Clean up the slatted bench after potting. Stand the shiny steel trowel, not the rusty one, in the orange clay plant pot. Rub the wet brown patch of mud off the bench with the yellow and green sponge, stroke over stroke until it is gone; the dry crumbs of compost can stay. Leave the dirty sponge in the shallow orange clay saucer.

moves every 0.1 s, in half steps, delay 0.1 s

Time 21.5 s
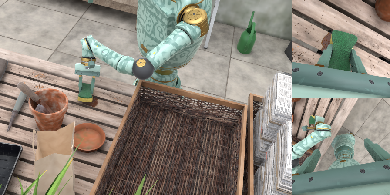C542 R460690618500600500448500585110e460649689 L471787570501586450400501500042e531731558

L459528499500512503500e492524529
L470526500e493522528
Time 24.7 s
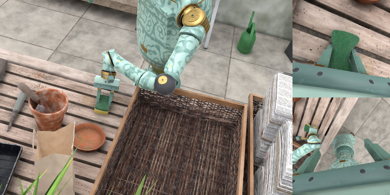C542 R460690618500600500448500585110e460649689 L495793558495587450400499508043e555738544

L506504498
hold
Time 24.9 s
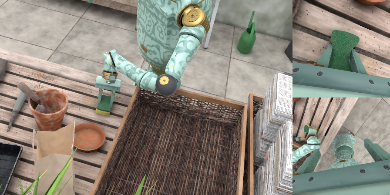C542 R460690618500600500448500585110e460649689 L495793558495587450400499508043e557737543

L504502499
L503490498
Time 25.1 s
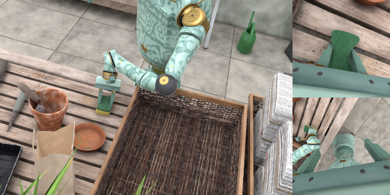C542 R460690618500600500448500585110e460649689 L496793558496587450400500508043e557737543

L502474493
L498446484
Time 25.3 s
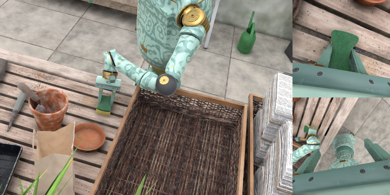C542 R460690618500600500448500585110e460649689 L496792558496587450400500508042e556737543

L493426475
L491432454
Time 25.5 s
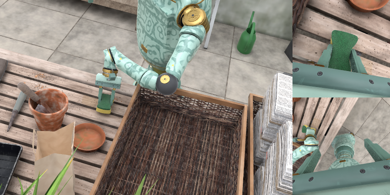C542 R460690618500600500447500585110e460649689 L495786556496587450400500508042e556734542

L485452434
L479476413
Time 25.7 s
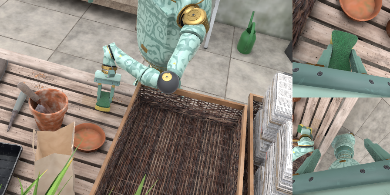C542 R460690618500600500448500585110e460649689 L494779550496587450400500508042e557730539

L476492403
L476498395
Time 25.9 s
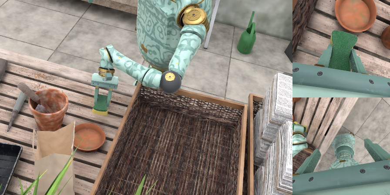C542 R460690618500600500448500585110e460649689 L491777541496587450400500508042e558728537

L475500394
L476500395
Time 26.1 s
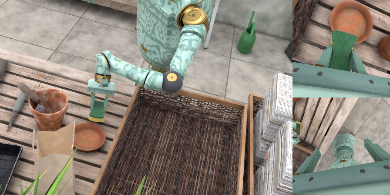C542 R460690618500600500448500585110e460649689 L489777530497587450400501508042e560728537

L475504401
L480516417500500503500
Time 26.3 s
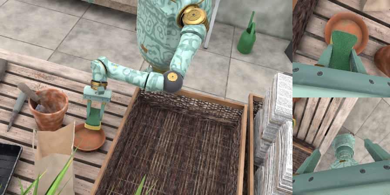C542 R460690618500600500448500585110e460649689 L486778519497587450400501508042e560727536

L485530441
L491544464
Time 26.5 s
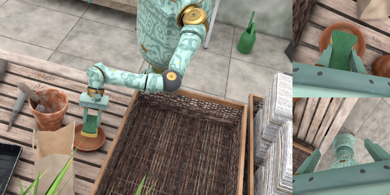C542 R460690618500600500448500585110e460649689 L484780511497587451400500508042e558726537

L494552482
L498544491
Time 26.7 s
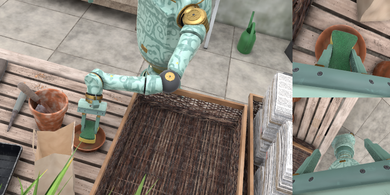C542 R460690618500600500448500585110e460649689 L483785507496587451400500508042e557727538

L500530497
L500514500
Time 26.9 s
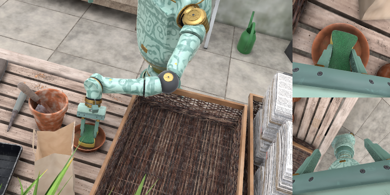C542 R460690618500600500448500585110e460649689 L483789507496587450400500508042e556729539

hold
hold
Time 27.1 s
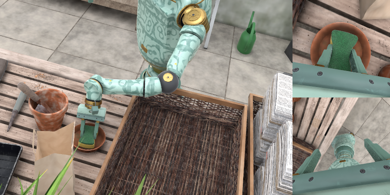C542 R460690618500600500448500585110e460649689 L483790507496587450400500508042e556730539

hold
L501500502500500500532
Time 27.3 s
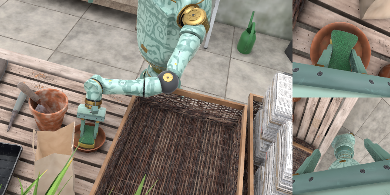C542 R460690618500600500448500585110e460649689 L483790507496587450400500508042e556730539

hold
hold
